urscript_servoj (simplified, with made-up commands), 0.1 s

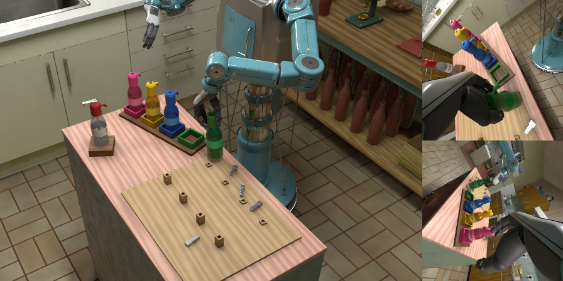R joints 29 42 -16 133 59 -76 -26, 438 -172 1110, 47 2 -88, 34 92 20, 67, tips 15 6 124, 21 88 126, 4 87 126. L joints 70 59 -64 100 80 -84 -31, 459 328 1043, -7 42 -90, -38 83 42, 29, tips 14 -24 124, 24 -70 126, 5 -66 125. Torso joints 397. Base. Camera 1218 1477 2098, -42 -65 -63, -84 55 0
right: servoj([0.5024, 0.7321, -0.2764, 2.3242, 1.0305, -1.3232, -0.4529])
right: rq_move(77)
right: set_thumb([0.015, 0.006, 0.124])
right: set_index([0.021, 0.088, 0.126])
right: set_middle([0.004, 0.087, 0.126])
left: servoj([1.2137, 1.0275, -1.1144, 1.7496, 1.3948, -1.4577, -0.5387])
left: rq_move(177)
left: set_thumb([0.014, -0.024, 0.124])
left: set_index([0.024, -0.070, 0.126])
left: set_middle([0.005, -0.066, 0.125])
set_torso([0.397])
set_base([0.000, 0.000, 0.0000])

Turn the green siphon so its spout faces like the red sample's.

right: servoj([0.5010, 0.7328, -0.2754, 2.3243, 1.0312, -1.3223, -0.4535])
left: servoj([1.2382, 1.0184, -1.0992, 1.7492, 1.4365, -1.4869, -0.6179])
left: rq_move(217)
left: set_thumb([0.014, -0.034, 0.122])
left: set_index([0.023, -0.062, 0.124])
left: set_middle([0.005, -0.056, 0.120])
set_base([0.000, 0.000, -0.0001])
